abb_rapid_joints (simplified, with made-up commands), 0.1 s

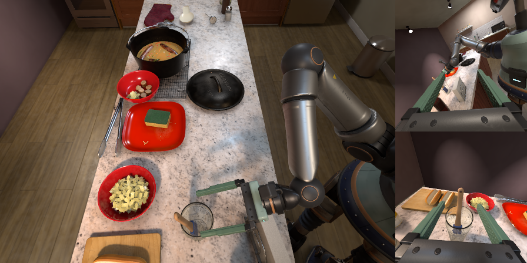R joints -17 128 14 130 -140 77 115, 485 -431 1135, 73 -61 -32, -64 -77 0, 80. L joints 66 22 -22 86 -48 90 -61, 392 47 1260, -41 -91 -7, -84 40 -36, 80. Torso joints 332. Camera 581 -348 1655, -40 -40 -83, -69 72 -2
T_ROB_R: MoveAbsJ [-17.2,127.9,14.3,130.4,-140.3,77.2,115.0], v10, fine, tool0;
T_ROB_R: g_MoveTo 80.0;
T_ROB_L: MoveAbsJ [66.3,22.1,-21.5,86.1,-48.3,89.7,-60.8], v10, fine, tool0;
T_ROB_L: g_MoveTo 80.0;
Set_torso [331.9];

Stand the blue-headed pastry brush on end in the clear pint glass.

T_ROB_R: MoveAbsJ [-12.4,128.9,16.6,136.5,-134.8,82.0,114.9], v300, fine, tool0;
